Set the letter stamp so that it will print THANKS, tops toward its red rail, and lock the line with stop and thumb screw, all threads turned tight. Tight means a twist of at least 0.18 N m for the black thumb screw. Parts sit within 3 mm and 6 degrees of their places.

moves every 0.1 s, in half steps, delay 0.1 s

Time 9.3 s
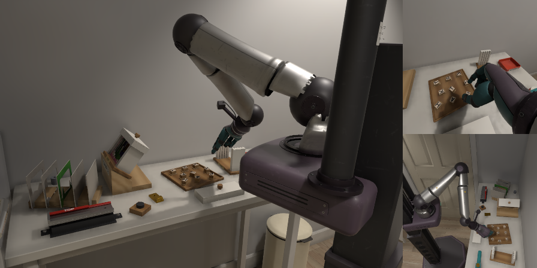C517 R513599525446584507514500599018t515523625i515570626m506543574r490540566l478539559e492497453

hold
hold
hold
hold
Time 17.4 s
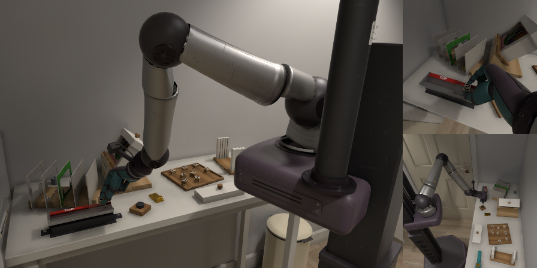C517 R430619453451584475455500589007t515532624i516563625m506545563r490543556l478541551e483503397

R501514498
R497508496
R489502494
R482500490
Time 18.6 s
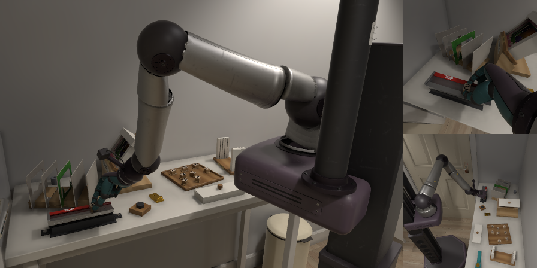C517 R425621450451584476456501590007t516532624i516563625m506545563r490543556l478541551e483506394

hold
hold
Rt501509497i501490497
Rt500501500i500499500
Rt500498500i500502500
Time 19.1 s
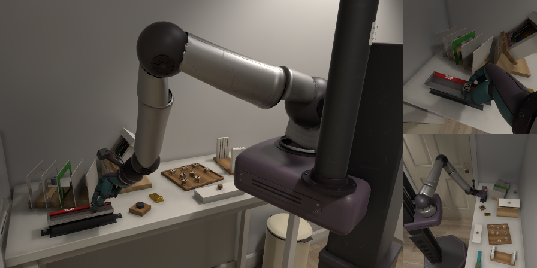C517 R425621450451584476456500590008t516532624i515564625m506545563r490543556l478541551e483506394

R502500501t500496500i500504500
R502500501t499496500i500504500
hold
hold
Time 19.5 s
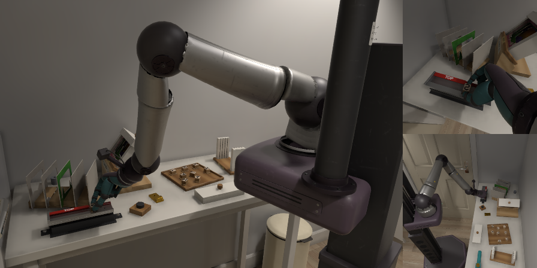C517 R425621450451584476456500590013t516528624i516568625m506545563r490543556l478541551e483506394

Ri500502500
R503496499t499498500
R503486499i500502500
R503466499t499498500i500499500
R502440501i500499500m500499504r500498504l500500502
R504418502m500498507r500499504l500499503
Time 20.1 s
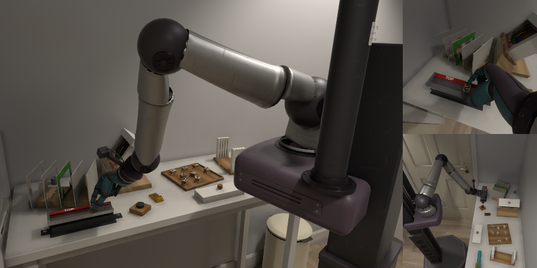C517 R425616450451584476456500590015t515526624i516568625m506544564r490542557l478541551e485501395

R504404502i499500500m500498507r500498507l501498506e540412511
R510396508501494498500m500500506e548404524
R518394521504486493500m500500502r500500503l500500503
R533404543508472486500m500500502r500500502l500500502
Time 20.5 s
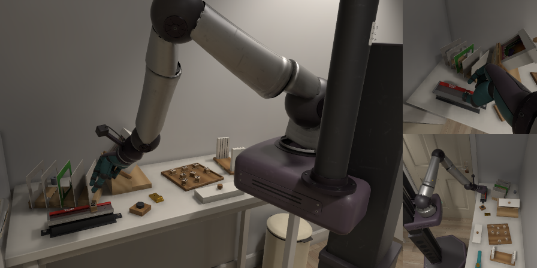C517 R426598451453585475453500588015t515525624i515568625m506543572r490541563l479539557e493483399

R548424566514458478500m500500502r500500502l500500502
R562442582519446474500e568418645
R574464593527436472500r500500502
R582480600532430472500m500501501
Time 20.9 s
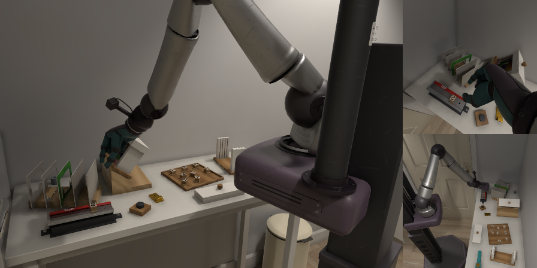C517 R435587463471592473432500574015t515525624i515568625m507543573r490541565l479539559e505467423

R585492602537428475500
R586496600539426478500
R590500598542426482500
R590500598543428487500
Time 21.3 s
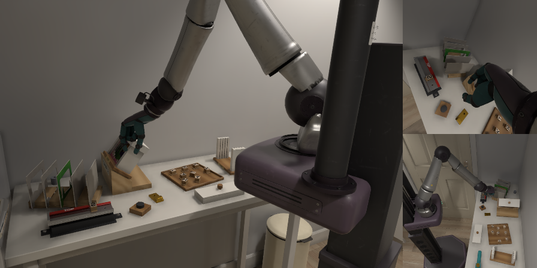C517 R450586482495599489407499536015t515525624i515568625m507543574r490541566l479539559e510466437

R592500599543428492500
R593500600545430497500
R593500600545428502500
R593500600544428508500e519522572
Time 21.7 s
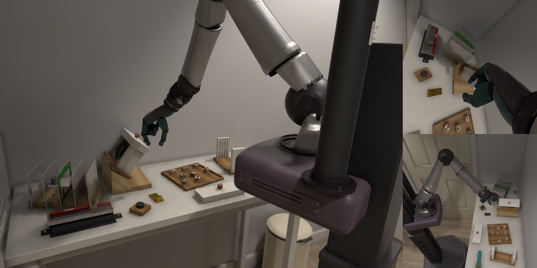C517 R467586501498599517400500491015t515525624i515568625m507543574r490541566l479539559e513467447

R595500601542428514500
R593504597539432517500
R581508586533440518500
R565520568525454516500
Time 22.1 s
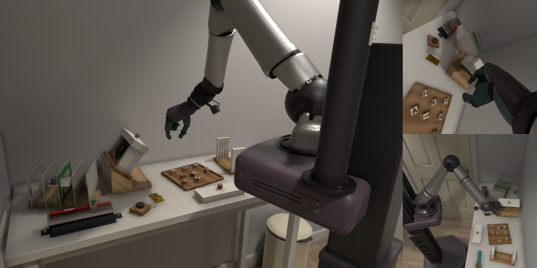C517 R484586522475589537417500445015t515525624i515568625m507543574r490541566l479539559e518473463

R540542543517470511500
R522564522509484505500
R508584507504494502500
R504594502
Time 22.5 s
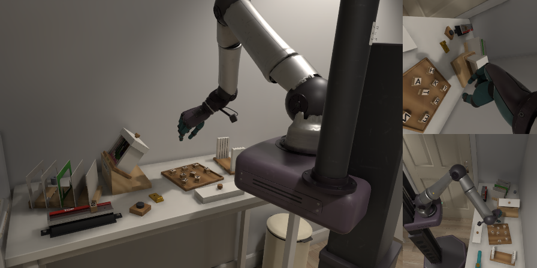C517 R489595528465585540425500434015t515525624i515568625m507543574r490541566l479539559e520483474

R501600498
R503600499
R501594498
R502582496
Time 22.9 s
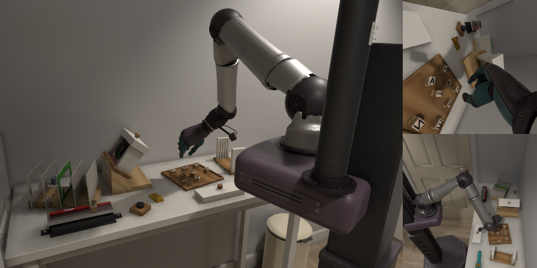C517 R489615529465585540425500434015t515525624i515568625m507543574r490541566l479539559e518496482

R502560496
R501538498
hold
R501506498
